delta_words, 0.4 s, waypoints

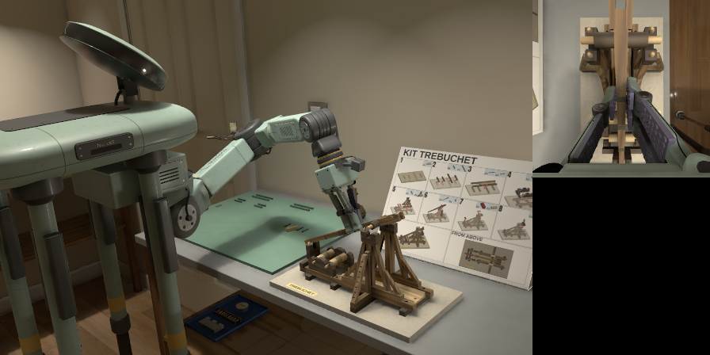R 171 459 1148, 28 91 -29, -72 1 -69, 12. Base. Camera 1454, -2 28 96, 100 8 0

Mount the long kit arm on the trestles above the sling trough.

R down 10 close 12 B500500500
